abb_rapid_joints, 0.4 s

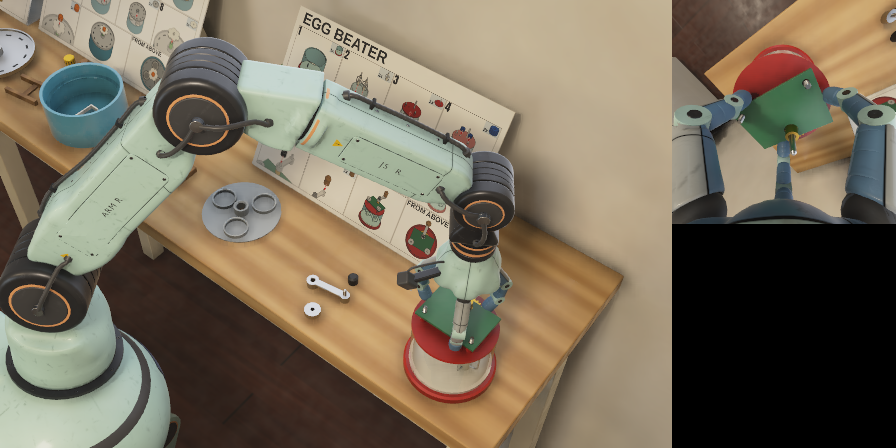R joints 54 27 85 8 64 -86, 312 -435 128, -2 1 -100, 87 49 -1, 84, tips 0 -49 147, 48 28 146, -40 22 146. Torso joints 249. Base. Camera -356 -758 1170, 50 41 -76, 63 -78 0
MoveAbsJ [53.9,27.4,84.7,7.6,63.7,-86.4], vmax, fine, tool0;
g_MoveTo 83.9;
Set_thumb [0.0,-49.0,146.5];
Set_index [48.2,27.6,146.3];
Set_middle [-39.5,22.2,146.0];
Set_torso [249.0];
Set_base [0.0,0.0,0.0];

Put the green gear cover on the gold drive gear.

MoveAbsJ [54.0,27.3,84.7,7.7,63.9,-86.4], vmax, fine, tool0;
g_MoveTo 88.9;
Set_thumb [0.0,-52.4,146.7];
Set_index [51.5,29.7,146.7];
Set_middle [-42.9,23.5,146.4];
Set_base [-0.1,-0.2,0.0];
